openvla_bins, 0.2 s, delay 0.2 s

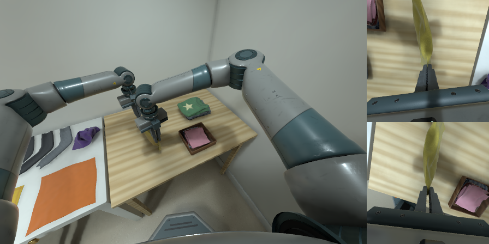R -134 87 623, 0 69 73, 78 -45 43, 8. L -263 -25 733, 0 69 73, -79 45 -42, 2. Base. Camera 663, 0 -68 -73

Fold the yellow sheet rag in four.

128 128 128 128 128 128 11 128 127 128 128 128 128 5 128 128 128
